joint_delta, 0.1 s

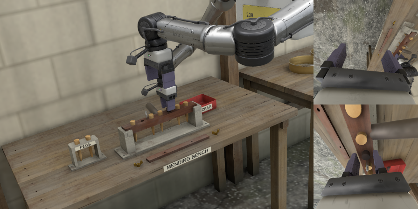R joints -13 50 -16 113 42 -83 28, 303 -383 149, -1 0 -100, 0 -100 0, 37. L joints 80 15 -81 90 81 -96 73, 527 -1 437, 0 0 -100, 0 -100 0, 94. Torso joints 580. Base. Camera 1082 1049 862, -41 -82 -39, -86 49 -13

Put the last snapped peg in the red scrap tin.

R499493495486491516494463 L500500500499500500500500
